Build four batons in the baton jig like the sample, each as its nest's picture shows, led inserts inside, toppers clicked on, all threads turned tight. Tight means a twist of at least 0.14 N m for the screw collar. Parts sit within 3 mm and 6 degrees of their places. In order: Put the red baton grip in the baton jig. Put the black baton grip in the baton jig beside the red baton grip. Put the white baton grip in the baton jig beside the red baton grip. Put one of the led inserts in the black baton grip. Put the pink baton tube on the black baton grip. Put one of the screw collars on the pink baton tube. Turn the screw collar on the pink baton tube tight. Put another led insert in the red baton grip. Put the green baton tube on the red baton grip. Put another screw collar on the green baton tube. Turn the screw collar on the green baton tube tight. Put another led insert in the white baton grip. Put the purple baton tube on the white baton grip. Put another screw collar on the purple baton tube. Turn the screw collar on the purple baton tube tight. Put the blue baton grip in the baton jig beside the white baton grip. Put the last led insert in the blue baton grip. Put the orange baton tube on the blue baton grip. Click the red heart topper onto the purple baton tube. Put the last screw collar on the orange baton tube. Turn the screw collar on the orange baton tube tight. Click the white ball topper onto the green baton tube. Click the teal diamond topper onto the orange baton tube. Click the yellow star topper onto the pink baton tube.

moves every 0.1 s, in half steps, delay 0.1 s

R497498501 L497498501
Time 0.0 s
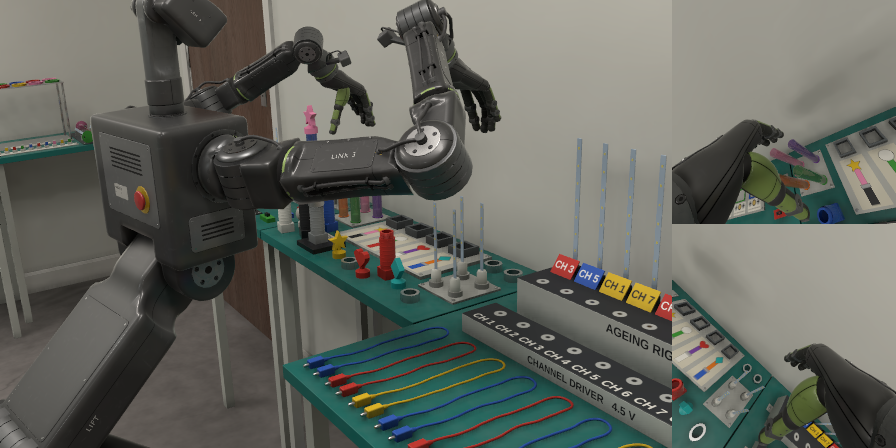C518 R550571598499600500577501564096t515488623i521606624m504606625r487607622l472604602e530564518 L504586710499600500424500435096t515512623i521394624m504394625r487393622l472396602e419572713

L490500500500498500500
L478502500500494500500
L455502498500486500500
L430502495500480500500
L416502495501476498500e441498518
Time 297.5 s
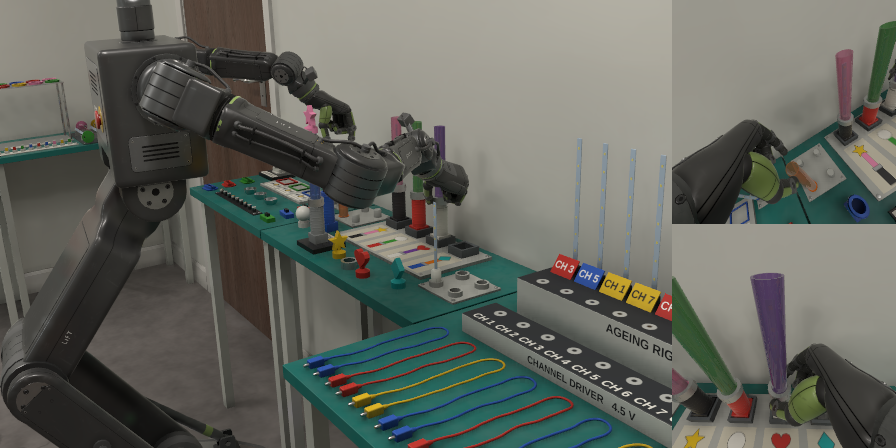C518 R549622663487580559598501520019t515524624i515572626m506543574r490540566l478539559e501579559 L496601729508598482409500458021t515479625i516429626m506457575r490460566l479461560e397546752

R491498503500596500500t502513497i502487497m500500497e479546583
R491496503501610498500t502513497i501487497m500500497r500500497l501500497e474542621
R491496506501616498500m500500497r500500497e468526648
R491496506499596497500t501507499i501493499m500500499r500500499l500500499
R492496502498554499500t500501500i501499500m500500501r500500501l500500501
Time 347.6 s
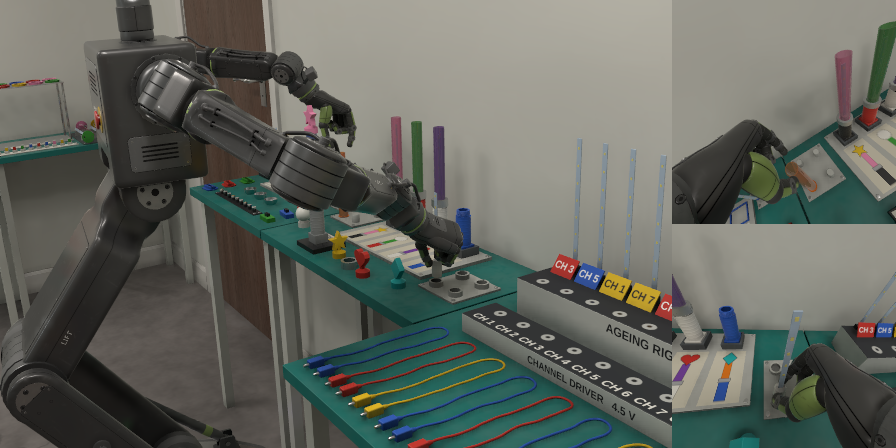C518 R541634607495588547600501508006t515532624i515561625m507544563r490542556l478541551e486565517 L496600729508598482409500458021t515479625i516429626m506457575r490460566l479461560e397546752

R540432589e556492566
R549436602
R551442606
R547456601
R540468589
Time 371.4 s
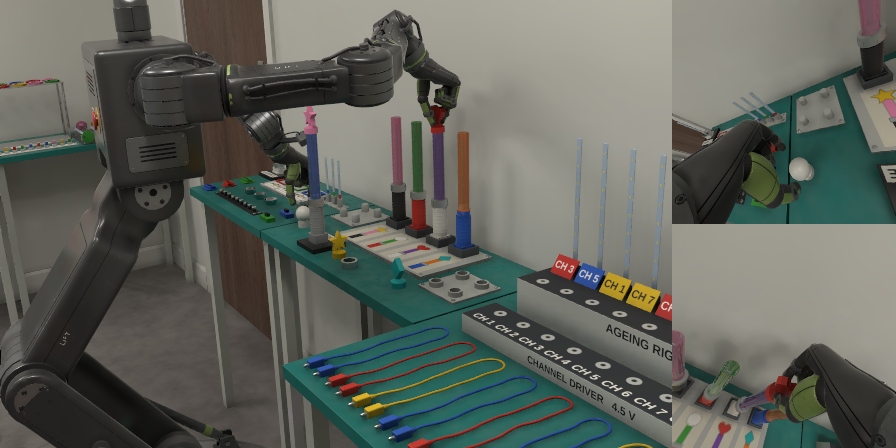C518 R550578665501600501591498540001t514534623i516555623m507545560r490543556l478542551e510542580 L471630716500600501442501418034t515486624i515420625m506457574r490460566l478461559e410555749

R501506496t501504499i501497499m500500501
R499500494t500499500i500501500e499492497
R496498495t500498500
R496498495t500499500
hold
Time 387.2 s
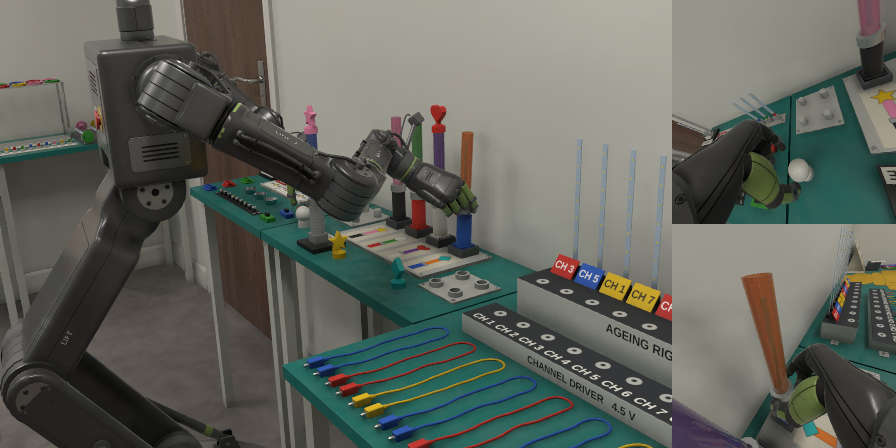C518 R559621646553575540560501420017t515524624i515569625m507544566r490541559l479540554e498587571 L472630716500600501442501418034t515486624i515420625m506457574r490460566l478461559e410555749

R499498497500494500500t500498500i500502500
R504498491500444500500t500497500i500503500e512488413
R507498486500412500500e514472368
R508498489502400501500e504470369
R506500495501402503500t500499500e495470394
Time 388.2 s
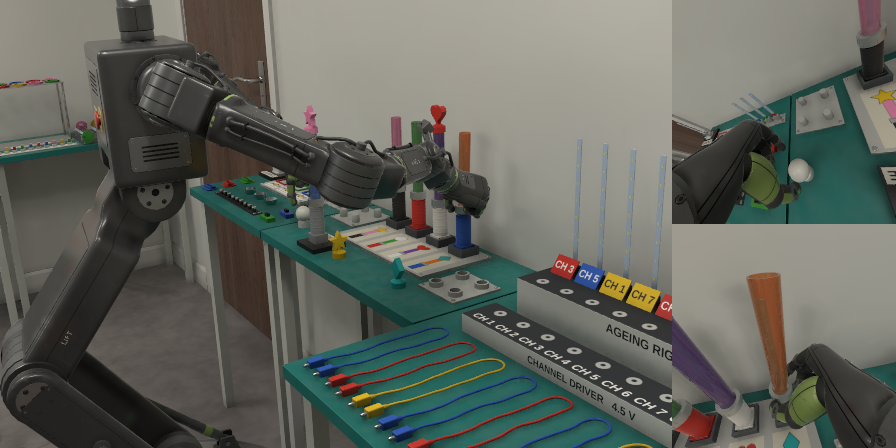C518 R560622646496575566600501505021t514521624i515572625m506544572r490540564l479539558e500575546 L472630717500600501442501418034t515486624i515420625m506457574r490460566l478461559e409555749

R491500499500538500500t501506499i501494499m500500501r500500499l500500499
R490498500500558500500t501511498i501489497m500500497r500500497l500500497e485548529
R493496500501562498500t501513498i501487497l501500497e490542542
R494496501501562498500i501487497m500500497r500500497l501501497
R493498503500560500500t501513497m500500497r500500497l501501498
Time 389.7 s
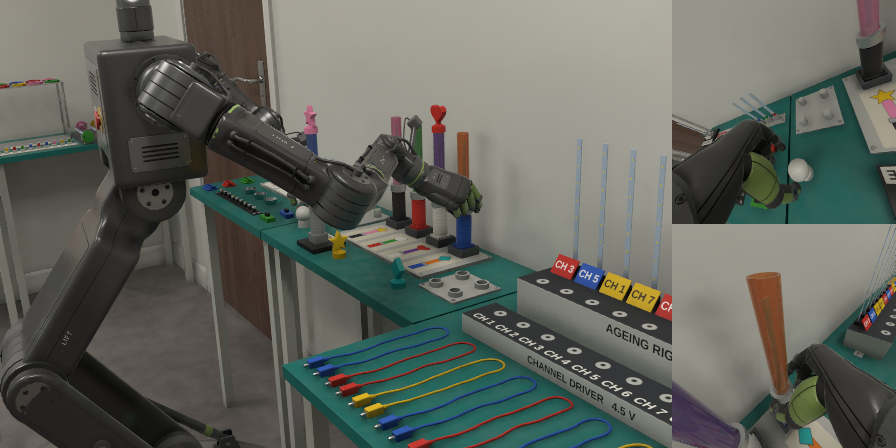C518 R560622646530575559589501455022t514521624i515573625m507544569r490540561l479540555e497587560 L472630716500600501442501418034t515486624i515420625m506457574r490460566l478461559e410555749

R504496498502422501500
R506494499501436498500t501501500m500500506r500500506l500499505
R504492498501462498500t501506499i500495499m500500505r500500505l500499504
R501494496503492499500t501501500i500498500m500500504l500500504
R494498498502526501500t501505500i501495500l500501500
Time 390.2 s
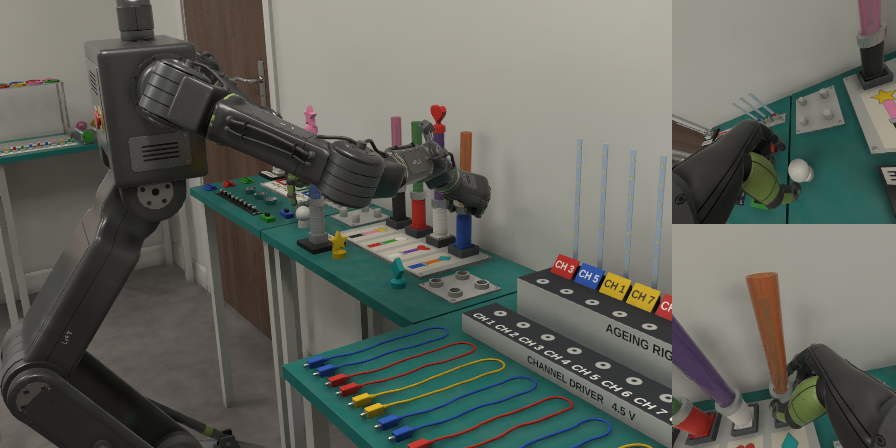C518 R560621646494575566600501508019t515523624i515571625m507543573r490540565l478539559e500574546 L472630717500600501442501418034t515486624i515420625m506457574r490460566l478461559e409555749

R490498500500552500500t501509499i501491499m500500497r500500498l501501498
R492496502500562500500t501514497i501487497r500500497e488548538
R494496501501562498500i501488497m500500497l501500497
R493496503501562498500t502515497i502486497m500500497r500500497
R493496503500560500500t502514497m500500497r500500497l500500498e497528571
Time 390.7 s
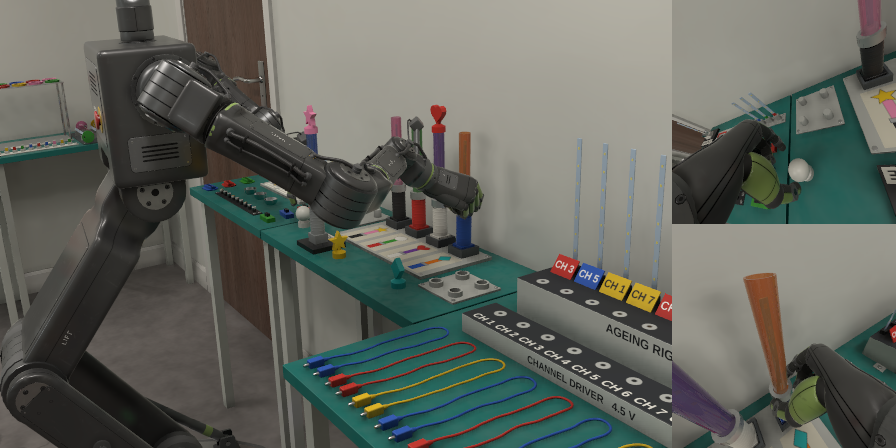C518 R559622646521575563594501467017t515525624i515570625m507543571r491540563l479540557e497584552 L471630716500600501442501418034t515486624i515420625m506457574r490460566l478461559e409555749

R494496501498542499500m500500497r500500497l500500498
R497498501498518499500i501486496m500500497r500500497l500500498
hold
Rm500500497r499501498l500501498
hold
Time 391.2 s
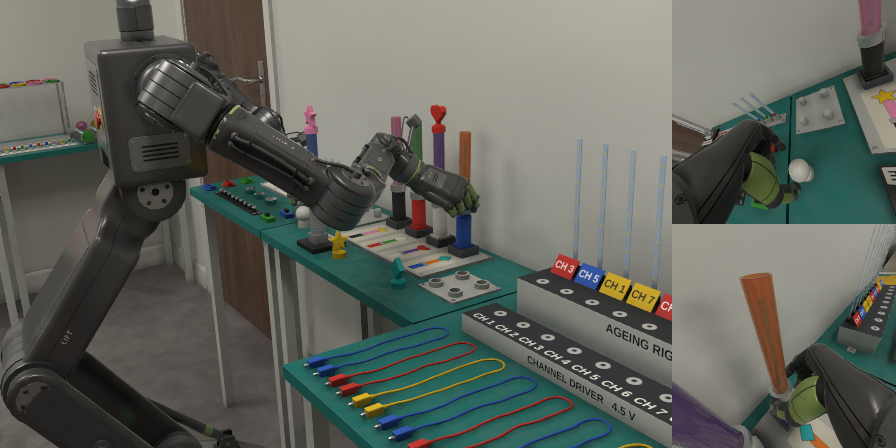C518 R559621646539575553580500440017t515525624i515569625m507543566r491540559l479540554e497588563 L471630717500600501442501418034t515486624i515420625m506457574r490460566l478461559e409555749

R498496499
Rm500501499r500501499l500501499
hold
hold
R497498501500528500500t501514497m500501499r500501499
R495498504500568500500i502487497l500500499e494512603
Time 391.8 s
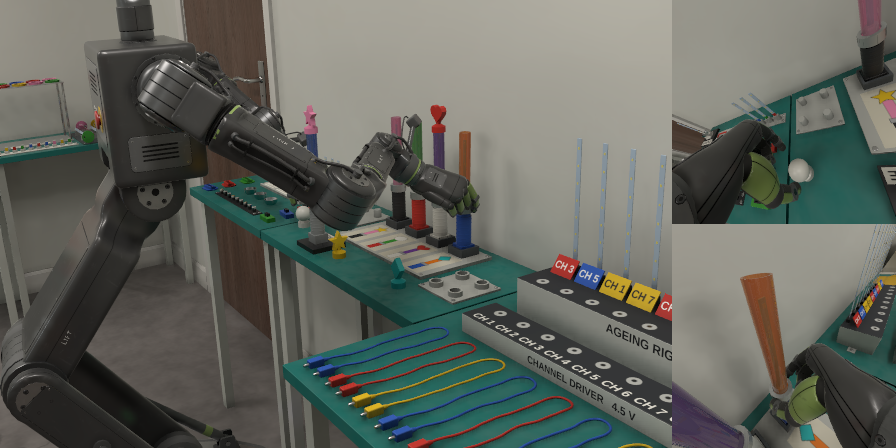C518 R559621646539575553580500440017t515525624i515569625m507544563r490541557l478542552e497588563 L472630717500600501442501418034t515486624i515420625m506457574r490460566l478461559e409555749

R491498506501570498500t500506499i501494499
R492496504499540497500t500499500i500501500m500499501r500499501l500500501
R497498498498514499500t501498500i500502500r500499501l500500501
R499498494500504500500t501497500i500504500
hold
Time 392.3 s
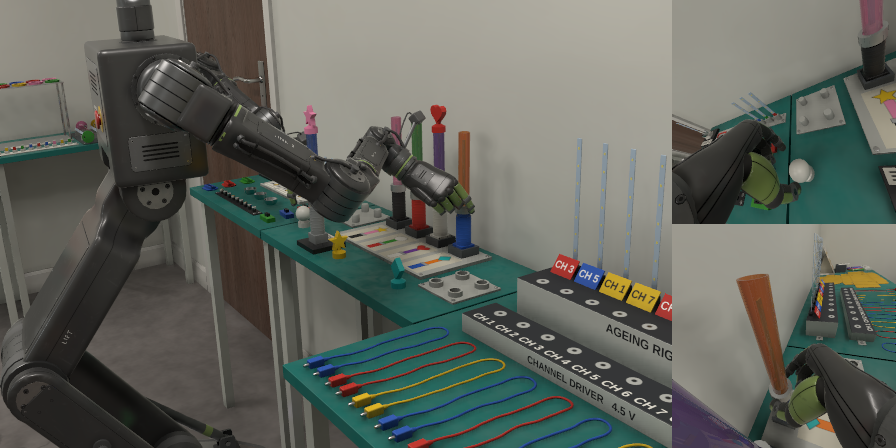C518 R559621646558575533550500413020t514523624i515571625m507545563r490541557l478542552e495590580 L471630717500600501442501418034t515486624i515420625m506457574r490460566l478461559e410555749

R498498499t500498500i500501500
hold
hold
Rm500500501r500500501l501499501
Ri500501500m500499506r500499504l500500501
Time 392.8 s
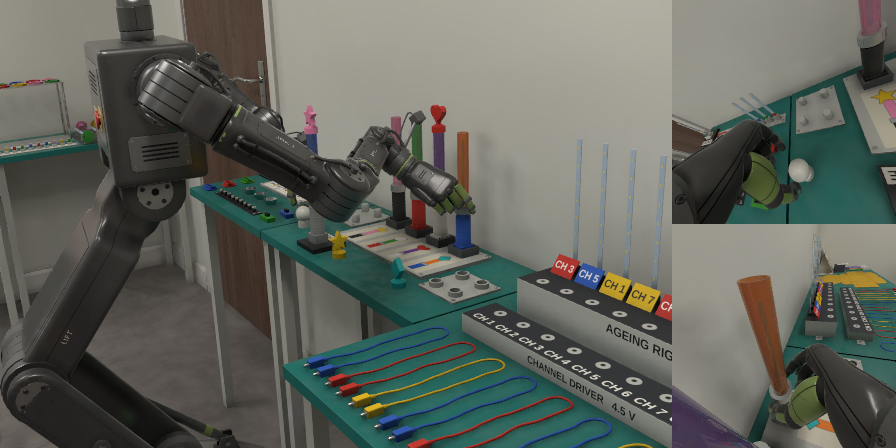C518 R559621646558575533549500413024t515520624i515573625m507544564r490541557l478542552e495590581 L471630717500600501442501418034t515486624i515420625m506457574r490460566l478461559e409555749

Rt500499500m500500506l501498503
Rm500500506r500500506l501497504
Rm500500505l501498504
R499498497500498500500r500501503
R502498494500468500500m499500503r500500502l500500502
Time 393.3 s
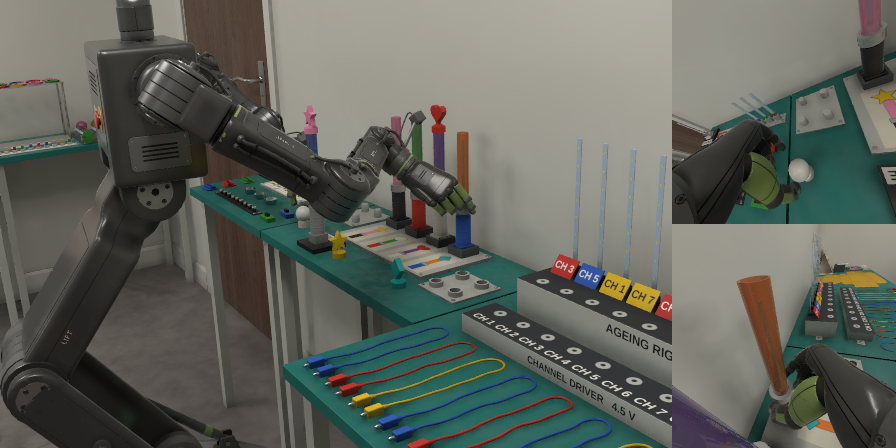C518 R559621646558575533549500413025t515519624i515574625m507543571r490540564l479538556e495590581 L471630717500600501442501418034t515486624i515420625m506457574r490460566l478461559e409555749

R506500492500428500500e512490389
R508500489502406501500m500500501l500500502e511474362
R507498490502398501500e510458370
R505498493500404500500e509448399
R504496498500418500500e513444436
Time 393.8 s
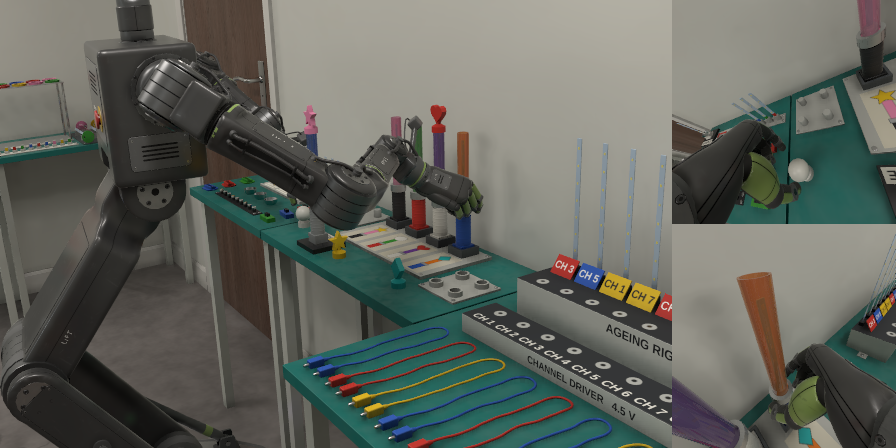C518 R559622646527575560591501458025t515519624i515575625m506543574r490540566l479538559e497585555 L472630716500600501442501418034t515486624i515420625m506457574r490460566l478461559e410555749

R506494499502430501500t500505500i500495500
R506492499503454499500
Ri500495500
R494498498500518500500t500502500
R491500499500548500500t501508498i501492498m500500498r500500498l500501498
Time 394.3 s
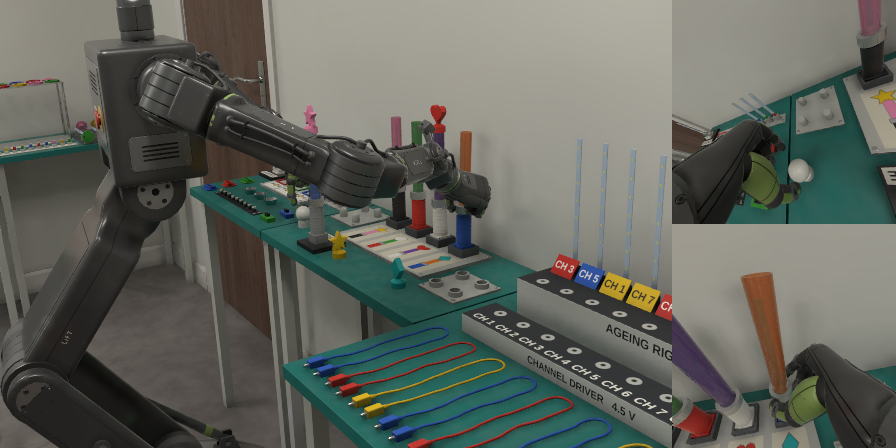C518 R560622646494574566600501508019t515523624i515571626m507543574r490540566l479539559e500574546 L472630717500600501442501418034t515486624i515420625m506457574r490460566l478461559e409555749

R492498502500560500500t501513497i502487497m500500497r500500497l501500497e486550534
R493496500501562498500t502513497i502487497m500500497l501501497
R493496503501562498500t502514497i502486497m500500497r500500497l501501497
R493496503500560500500m500500497r500500497e496530568
R495496504500568500500m500500497l500500498
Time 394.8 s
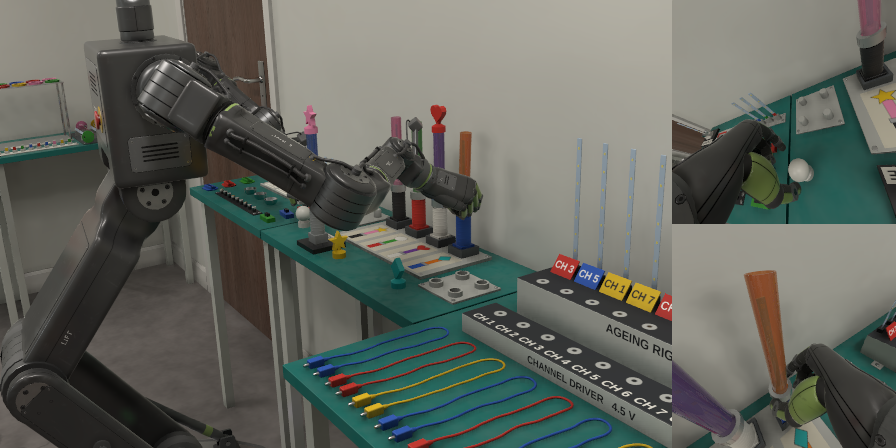C518 R559622646526575561591501459017t515524624i516569625m507543571r490540562l479540556e497586555 L471630716500600501442501418034t515486624i515420625m506457574r490460566l478461559e409555749

R494498505498586499500m500500497r500500497l500500498
R491498506498582499500t501508498i501492498m500500499r500500499l500500499e490512627
R492496504498548499500t500501500i500499500m500500502r500500501l500500501
R498496499500500500500t500498500i500502500
R504498491500450500500t500496500i500504500
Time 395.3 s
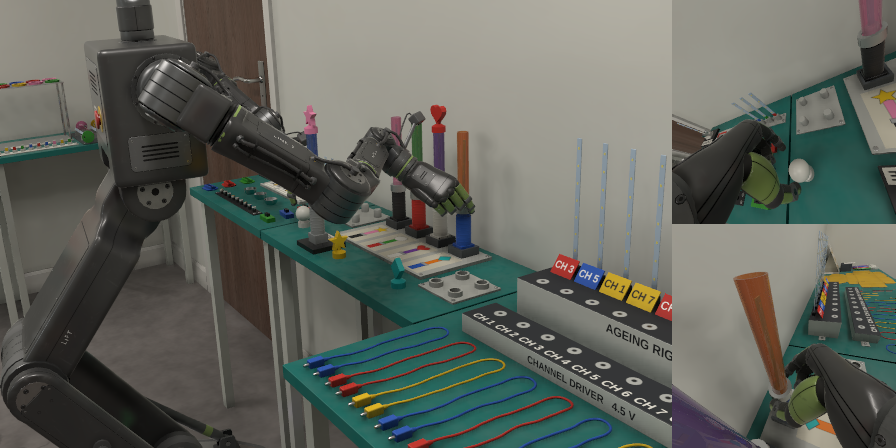C518 R559622647557575534551500414018t515523624i516570625m507543568r491540560l479540554e495590580 L471630717500600501442501418034t515486624i515420625m506457574r490460566l478461559e410555749

R507498486500414500500t500497500e511482372
R508498489500400500500m500500501r500500501l501500501e511462364
R506498495502400501500e511448386
R504498498502412501500e512446420
R503496499502424501500m500500501r500500501l500500501
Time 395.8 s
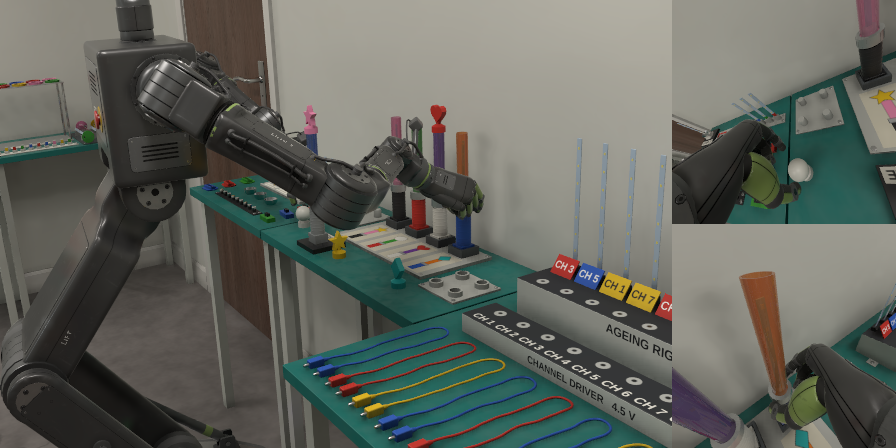C518 R559622646520575563595501468024t515520624i516574625m507543570r491540562l479540555e497584552 L471630716500600501442501418034t515486624i515420625m506457574r490460566l478461559e410555749

R506494499503444499500t500505500i499495500m500500504r499500504l500499504
R505492496504472498500
R498496496500504500500t500505500
R493498500499536502500i501496499
R489498502500556500500t501509498i502490498m500500497r500501498l500501498
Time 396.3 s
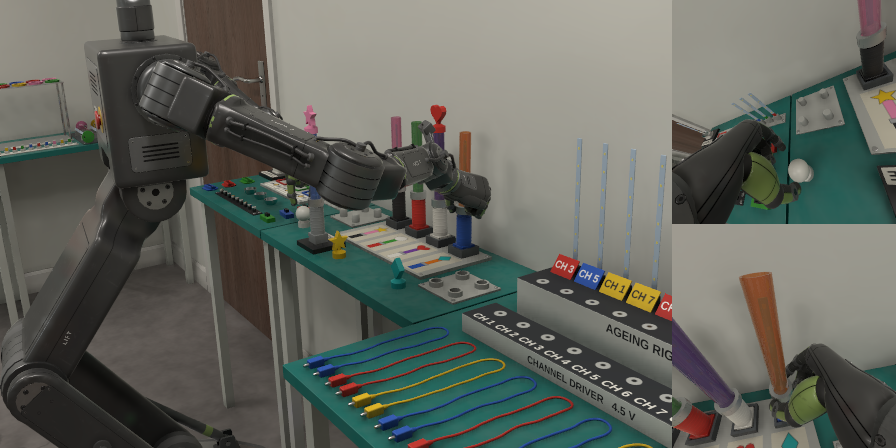C518 R560622645495574567600501507019t515523624i515571626m507543574r490540565l479539559e500575546 L472630717500600501442501418034t515486624i515420625m506457574r490460566l478461559e409555749

R492498502501562498500t502514497i502486496r500500497l501500497e489546541
R494496501501560498500m500500497r500500497l501500497
R493496503499560497500t502514497i501485497m500500497r500500497l501500497
R493498503498562499500i501486497m500500497r500500497
R494498505500578500500m500500497r500500497l500500498e494524610
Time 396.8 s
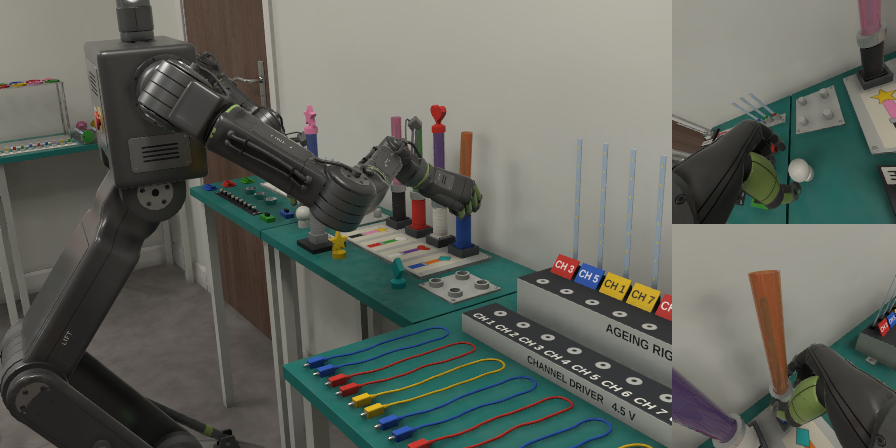C518 R559622646531575559588501453017t515524624i515569625m507543570r490540562l479539556e496587557 L472630717500600501442501418034t515486624i515420625m506457574r490460566l478461559e409555749

R493498507500588500500t501511498i501490498e491514635
R491496506498564499500t500504499i501497499m500500501r500500501l501500500e493504602
R494498501498522499500t500499500i500501500l500500501
R503498492500468500500t500497500i500503500
R506498487502424501500t501496500i500504500l500500501
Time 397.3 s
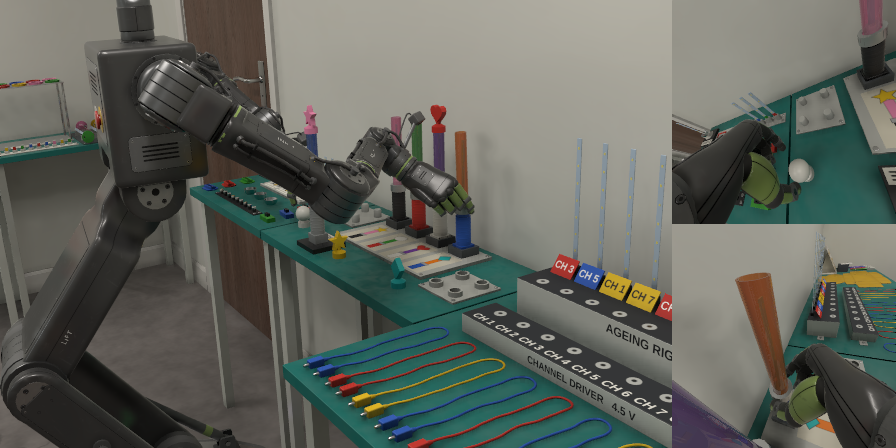C518 R559622647557575534551500414019t514523624i515570626m507543569r490540561l479539555e495591579 L471630717500600501442501418034t515486624i515420625m506457574r490460566l478461559e409555749

R508498489500402500500i500503500e511470362
R507500493500394500500e512448374
R505498496500404500500t500499500e512442406
R504496498502420501500m500500502r500500501l501500501
R506494499502436501500t500506500i500495500m499500505r500500505l500500504
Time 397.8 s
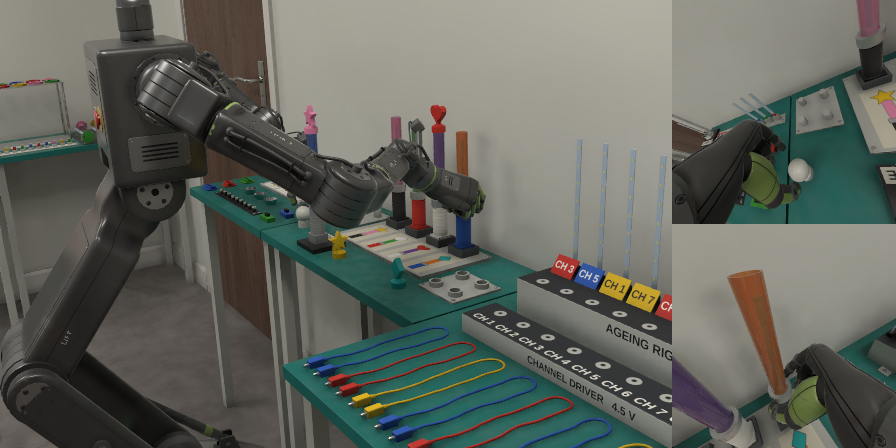C518 R559622646514575565598501479025t515519624i515574626m507543569r490540561l479539555e497582550 L472630716500600501442501418034t515486624i515420625m506457574r490460566l478461559e410555749

R505492496503462499500t500505500
R501494496501494498500t500505500
R493498500500528500500i500495499
R489498502500552500500t501508498i501490498m500500498r500501498l501500498
R493498500500560500500t502513497i502485496m500500497r500500497e487546537
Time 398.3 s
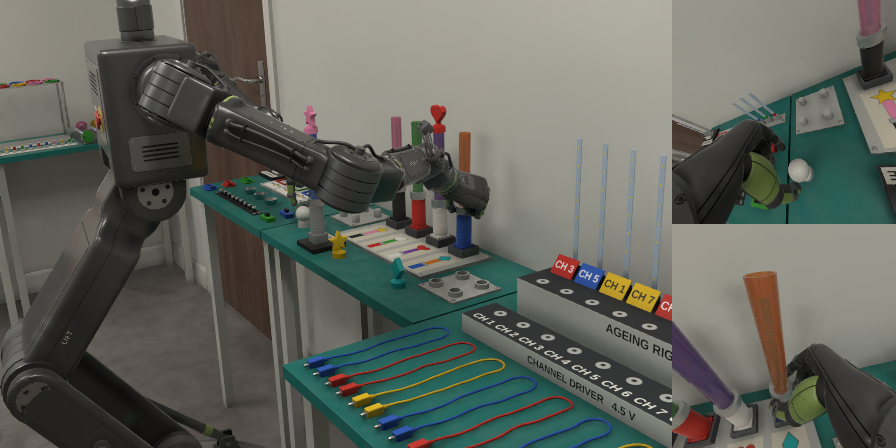C518 R559622646499575567600501499019t515523625i515571626m506543574r490540566l478539559e499578546 L472630716500600501442501418034t515486624i515420625m506457574r490460566l478461559e409555749

R494496501501560498500t502513497m500500497r500500497l501500497
R493496503501560498500t502514497i502486497m500500497r500500497
R493496503500560500500m500500497r500500497l500500498e497528571
R492498504500572500500m500500497r500500497l500500498
R493498507498590499500t502513497i501488497e493520636
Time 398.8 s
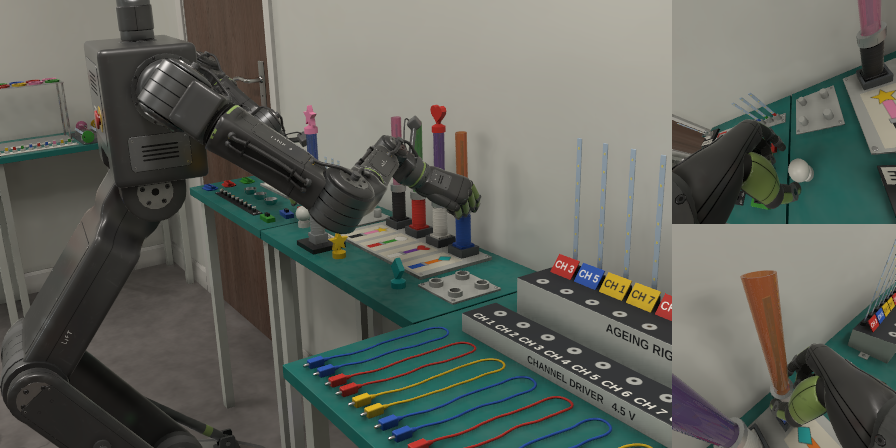C518 R559622646535575557585501447017t515524624i516568625m506543569r490540562l479539556e496588559 L472630717500600501442501418034t515486624i515420625m506457574r490460566l478461559e410555749

R491498506498574499500t500506499i500494499m500500499r500501500e492508616
R492496504498536499500t500499500i500501500m500500502r500500502l500500501
R498496499500512500500t500497500i500503500m500500502
Rt501496500i501504500r500500501
Ri500503500
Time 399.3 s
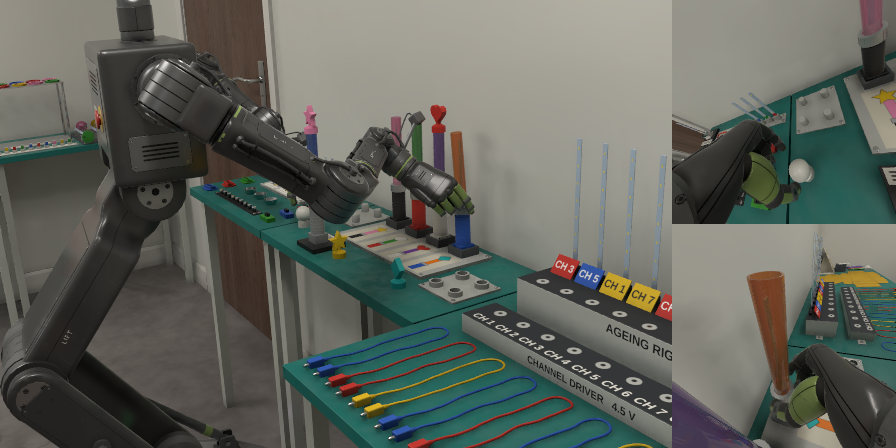C518 R559622646558575533550500413019t514523624i516570626m506543568r490540561l479539555e494591581 L471630717500600501442501418034t515486624i515420625m506457574r490460566l478461559e410555749

Rt500498500
Ri500501500m500500501r500500501l500500501
Ri500501500m500500503r500500502l500500502
Ri499501500m500500504
Rr500500502l500500502
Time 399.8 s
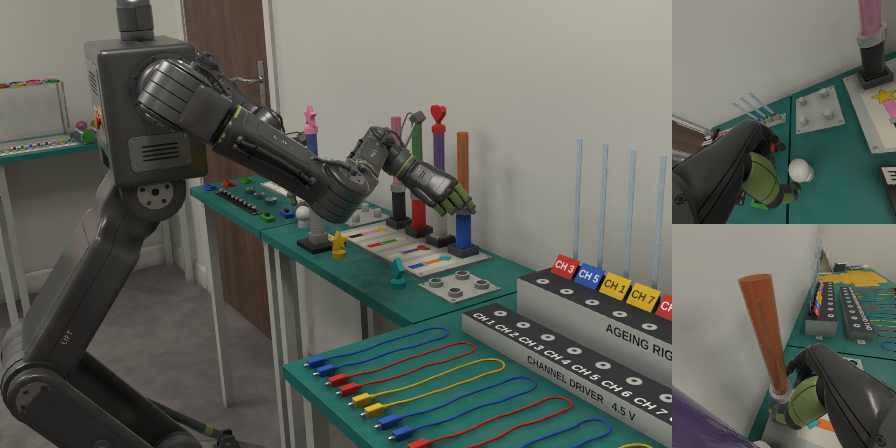C518 R559621646558575533549500413024t515519624i516574626m506543570r491540562l478539556e494591581 L471630717500600501442501418034t515486624i515420625m506457574r490460566l478461559e409555749

R501498496500484500500r500500502
R504498491500448500500m500501501l500500502
R506498487500416500500e511484372
R508498489500398500500l501500501e511464362
R508498491500396500500m500500501e510448380
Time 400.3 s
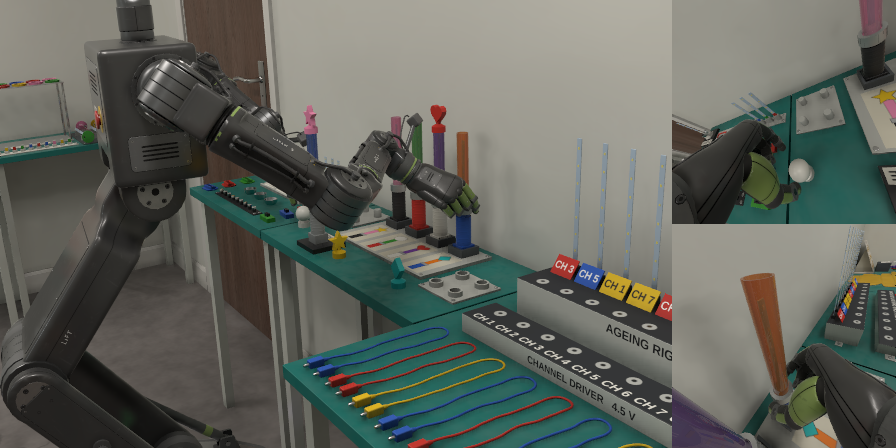C518 R559622646543575550576500435025t515519624i515575626m506544574r491540565l478539559e496590565 L471630717500600501442501418034t515486624i515420625m506457574r490460566l478461559e410555749

R506498495502410501500e511444418
R504496498502424501500e517440451
R506492499503446499500t500505500i500494499
R505492496501472498500
R498496499500504500500i500495500
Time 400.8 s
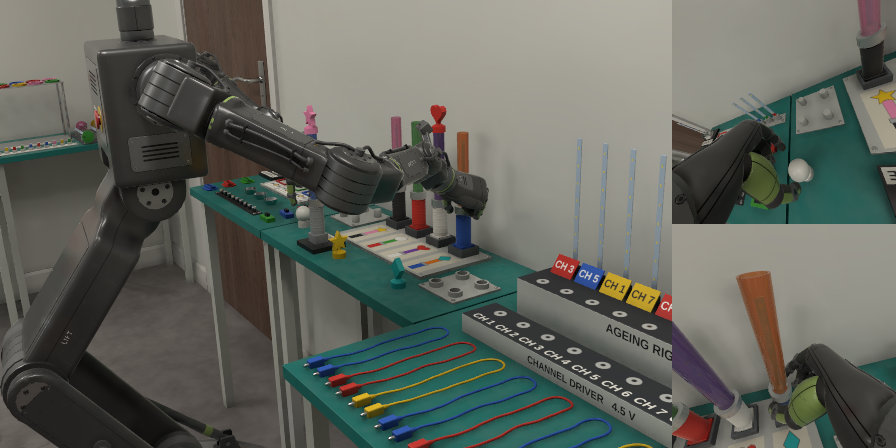C518 R559622646496575567600501505023t515520624i515573626m506543574r491540565l479539560e499576546 L472630716500600501442501418034t515486624i515420625m506457574r490460566l478461559e409555749

R493498500500536500500i500498500
R490498500500556500500t501507499i501493499m500500498r499500499l500500498
R493496500501562498500t502512497i502487497m500500497r500500497
R493496503501562498500t502513497i502487497m500500497r500500497l500500497e492538553
R493496503501560498500t502514497i502485496m500500497r500500497
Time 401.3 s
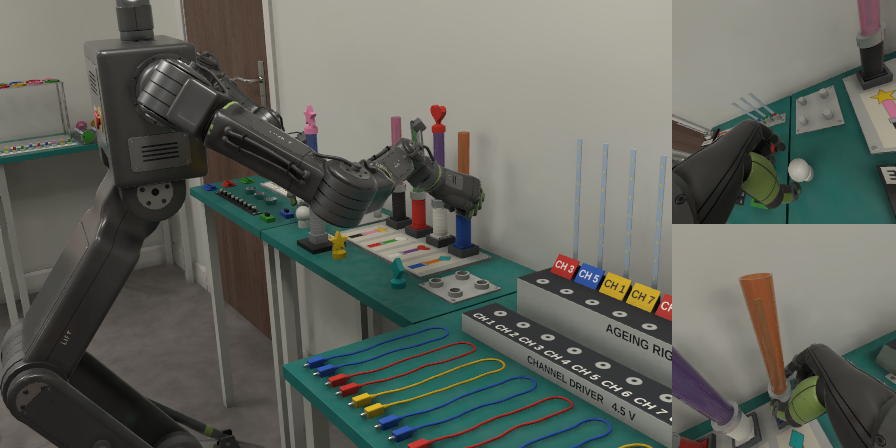C518 R559622645516575564597501474018t514524624i516569625m506543572r490540564l479539558e497584550 L471630716500600501442501418034t515486624i515420625m506457574r490460566l478461559e409555749

R493498503500562500500m500500497r500500497l501501498
R494498505500578500500i501486496m500500497r500500497l501501498e496526611
R493498507498588499500t501510498i500489498e493516636
R493496507498564499500t500504499i500497499m500500501r500500501l500499500e493504602
R494496501498522499500t500499500i501501500m500500502l500499501
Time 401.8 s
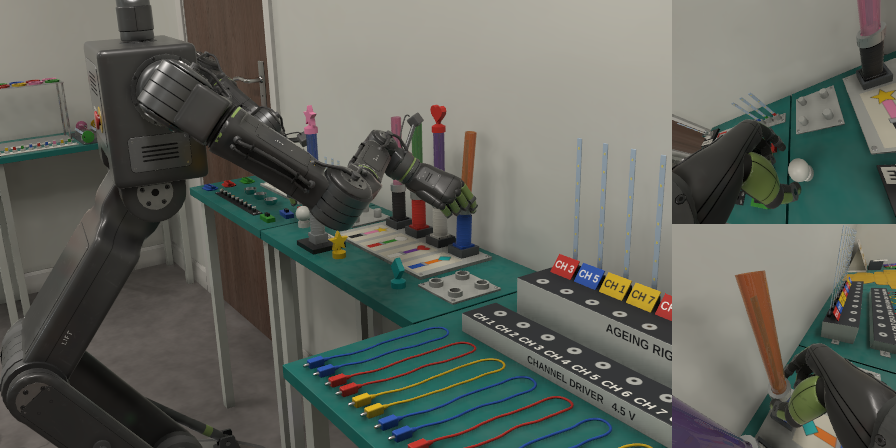C518 R559622646553575540560501420017t515524624i515569625m506543568r490540560l479540555e495591575 L471630716500600501442501418034t515486624i515420625m506457574r490460566l478461559e410555749

R503498492500468500500t501497500i501503500l500499502
R506498487500426500500t501497500i501503500l500500501
R507498486500402500500i500502500e511470362
R508500491500394500500e511450372
R508496496502406501500e512444406
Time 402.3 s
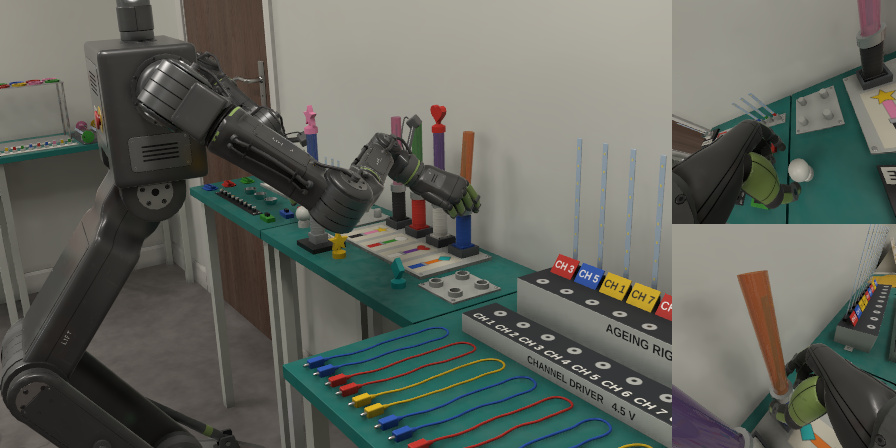C518 R559622646541575552578500437022t515521624i516573625m506543570r490540562l479539556e496588560 L472630716500600501442501418034t515486624i515420625m506457574r490460566l478461559e410555749

R504496498502420501500e516442443
R506494499503436499500t500504500i499496500m500500504r500500505l500500503
R504492498501462498500
R499494497501492498500t500501500i499499500
R494498498500528500500t501505499i501495499r499500500
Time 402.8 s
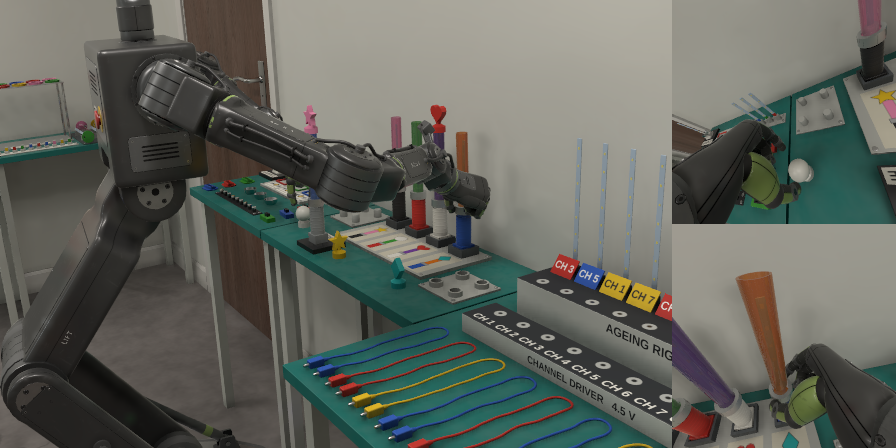C518 R560622645494575566600501508019t515523624i515571625m506543573r491540565l479539559e500575546 L472630717500600501442501418034t515486624i515420625m506457574r490460566l478461559e409555749

R492498502500552500500t501511498i501489497m500500497r500500497l500500497
R492496502500562500500t501514497i501486496r500500497l501500497e487548540
R493496500501562498500i501487497m500500497r500500497
R494496501501560498500m500500497r500500497l501501498
R493496503501560498500m500500497r500500497l500500498e496528573
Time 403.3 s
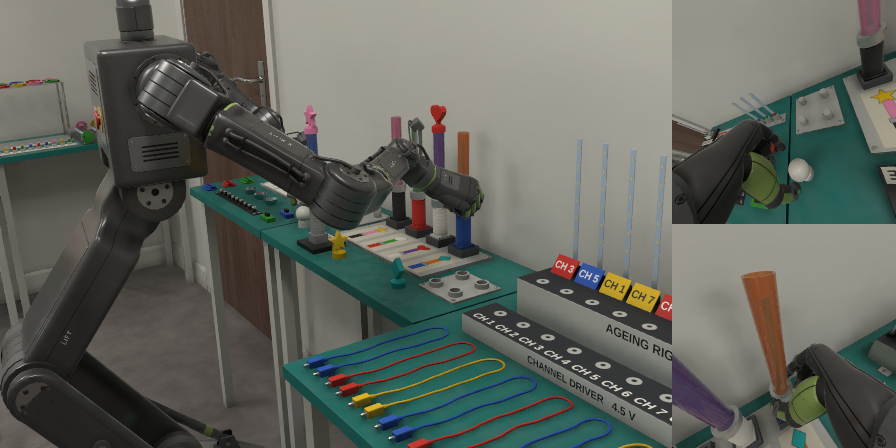C518 R559622645522575563594501467017t514524624i515569625m506543571r490540563l479539556e496585552 L471630716500600501442501418034t515486624i515420625m506457574r490460566l478461559e409555749

R494498505500574500500t502513497m500500497r500500497l500500498
R493498507500590500500t502512498i502489498m500500498l500500498
R491496506498572499500t501505499i501495499m500500499r500501500l500501500e493508615
R493496503498536499500t500499500i500501500m500500502r500500502l500500501
R502496494500484500500t500497500i500502500m500500502
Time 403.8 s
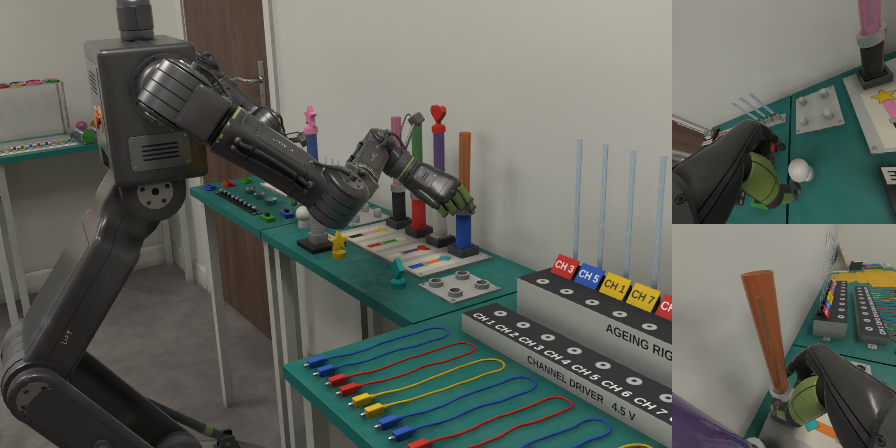C518 R559622646556575536554500416017t514524624i515570625m506543567r490540560l479540554e494591578 L471630717500600501442501418034t515486624i515420625m506457574r490460566l478461559e410555749

R505498489500436500500t500497500i500502500r500500501
R507500486500406500500e511476364
R508500491500394500500e512454367
R506496495500402500500e511444396
R504496498502416501500e515444433
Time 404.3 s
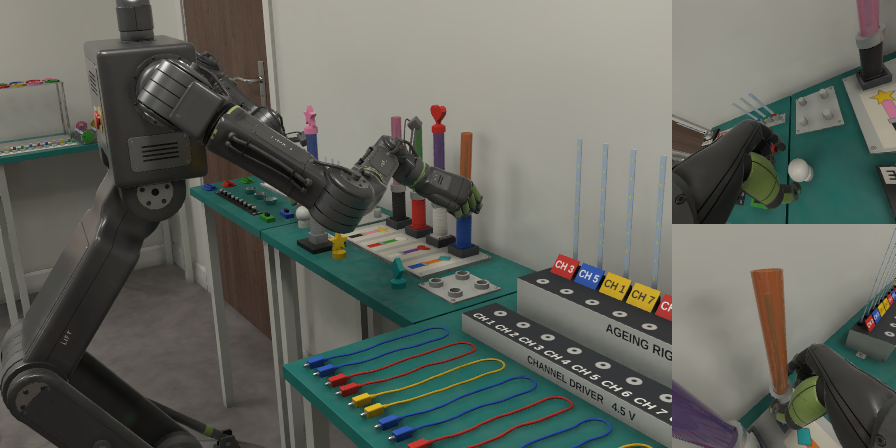C518 R560622645527575560591500458022t514521624i515572625m506543569r491540561l479540555e496587556 L472630716500600501442501418034t515486624i515420625m506457574r490460566l478461559e410555749

R504496501502430501500t501504500i500496500m500500506r500500505l500499505
R504492498503454499500m500500505r500500504
Rt501509499i501492498m500500502r499501501l500500502
R497496498500518500500t501513498i501487497m500500497r500500497l501501497
R492498502500546500500t501513497r500500497l501501497
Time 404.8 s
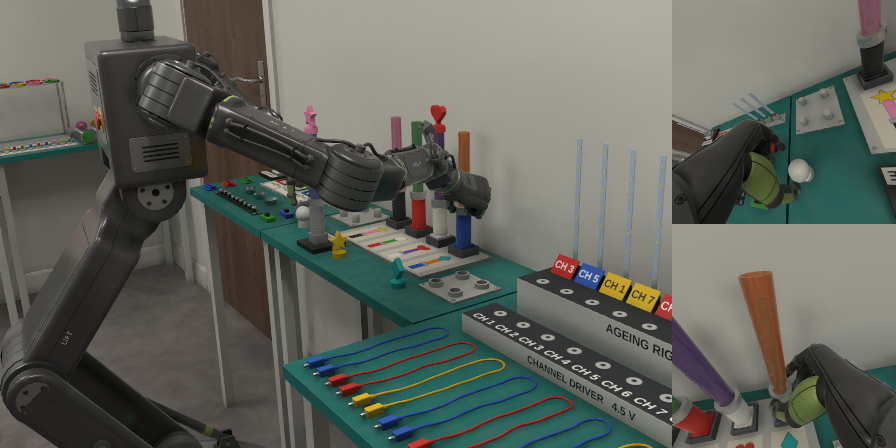C518 R560622645494574566600501508018t515523624i515570625m506543573r490540565l478539559e500575545 L472630717500600501442501418034t515486624i515420625m506457574r490460566l478461559e409555749

R492498502501560498500t501514497i502487497m500500497r500500497l501501498e483550535
R493496500501562498500i502486497m500500497r500500497l500500498
R492496502501560498500m500500497l500500498
R493496503500560500500m500500497r500500497l500500498
R495498504500568500500e498526591
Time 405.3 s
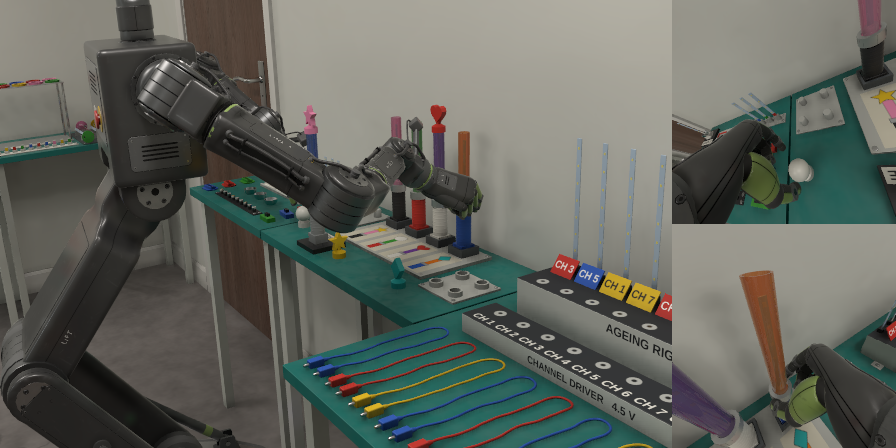C518 R559622646526575561591501460017t514524624i515569625m507543568r490540560l479540555e496587554 L471630717500600501442501418034t515486624i515420625m506457574r490460566l478461559e410555749

R494498505498586499500m500500497r500501498l500501498
R491498506498582499500t501508498i501492498m500500499r500500499l500500499
R491496506498548499500t500501500i500499500m500500501r500500501l500500501
R496496499498518499500t500498500i500502500
Rt500496500i500504500
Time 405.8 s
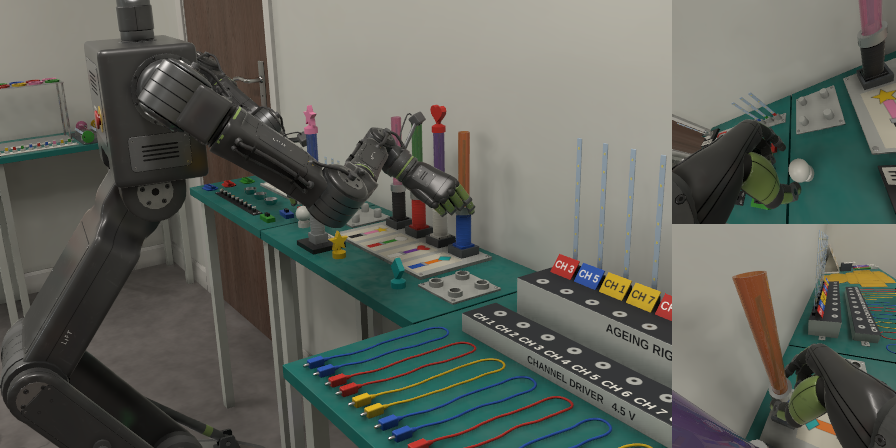C518 R559622646557575534551500414018t514524624i515569625m507543565r490540558l478540553e494592580 L471630717500600501442501418034t515486624i515420625m506457574r490460566l478461559e410555749

hold
hold
hold
hold
hold
